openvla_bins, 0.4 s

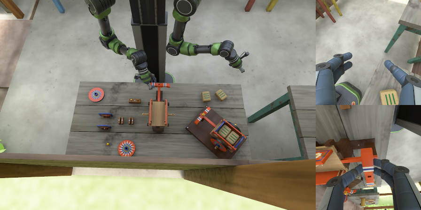R -30 -142 1241, 39 33 86, 3 -94 35, 17, tips 0 -17 145, 12 17 146, -12 16 146. L 557 -279 1234, 57 -5 82, 39 90 -21, 73, tips 0 46 145, 12 -45 146, -12 -44 146. Base. Camera 1302, -2 -35 -94

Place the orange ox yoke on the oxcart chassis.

128 128 136 128 128 128 3 128 128 128 128 128 128 128 128 128 128 128 128 128 128 128 149 128 128 128 128 128 128 128 128 128 128 128 128
